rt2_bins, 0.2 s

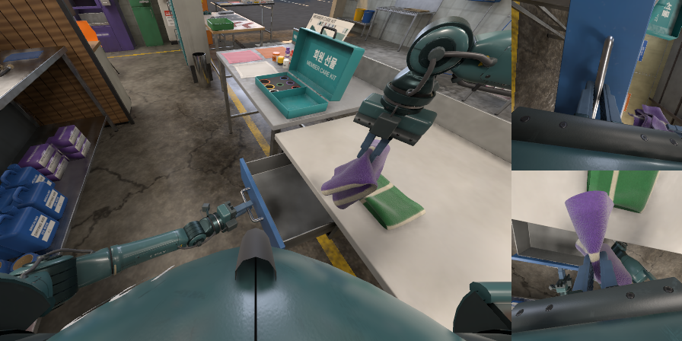R 407 -255 1034, 1 0 -100, -70 -72 -1, 12. L 455 26 733, 58 -79 -17, 6 -17 98, 12. Base. Head 0 48. Camera 110 -1 1312, 67 0 -74, 0 -100 0

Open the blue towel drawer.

0 128 128 128 128 128 128 241 127 130 128 128 128 128 254 128 128 128 128 128
